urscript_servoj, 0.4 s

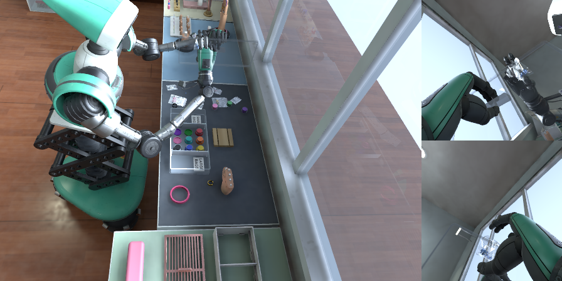R joints 53 -1 -42 85 153 -46 -96, 459 202 1082, -15 98 10, 3 -10 99, 73, tips 15 2 124, 24 91 126, 6 91 125, -10 40 66, -22 40 59. L joints 42 37 2 77 150 -83 -72, 540 256 1019, 12 -98 -16, -3 16 -99, 7, tips 14 -34 124, 24 -56 125, 7 -57 125, -10 -42 56, -22 -42 51. Torso joints 154. Base. Camera 401 -926 1827, 11 62 -78, 99 0 14
servoj([0.9240, -0.0246, -0.7295, 1.4865, 2.6775, -0.7979, -1.6797]) # right
rq_move(61) # right
set_thumb([0.015, 0.002, 0.124]) # right
set_index([0.024, 0.091, 0.126]) # right
set_middle([0.006, 0.091, 0.125]) # right
set_ring([-0.010, 0.040, 0.066]) # right
set_little([-0.022, 0.040, 0.059]) # right
servoj([0.7365, 0.6389, 0.0302, 1.3444, 2.6123, -1.4565, -1.2544]) # left
rq_move(236) # left
set_thumb([0.014, -0.034, 0.124]) # left
set_index([0.024, -0.056, 0.125]) # left
set_middle([0.007, -0.057, 0.125]) # left
set_ring([-0.010, -0.042, 0.056]) # left
set_little([-0.022, -0.042, 0.051]) # left
set_torso([0.154])
set_base([0.000, 0.000, 0.0000])

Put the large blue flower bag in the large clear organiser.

servoj([0.9451, -0.0192, -0.7197, 1.5122, 2.6680, -0.7678, -1.6429]) # right
rq_move(60) # right
set_index([0.024, 0.090, 0.126]) # right
set_middle([0.006, 0.090, 0.125]) # right
set_ring([-0.010, 0.041, 0.066]) # right
set_little([-0.021, 0.040, 0.059]) # right
servoj([0.7364, 0.6390, 0.0306, 1.3453, 2.6129, -1.4559, -1.2540]) # left
rq_move(255) # left
set_thumb([0.017, -0.052, 0.117]) # left
set_index([0.022, -0.048, 0.122]) # left
set_middle([0.006, -0.050, 0.121]) # left
set_little([-0.021, -0.041, 0.051]) # left
set_base([0.000, 0.000, -0.0001])
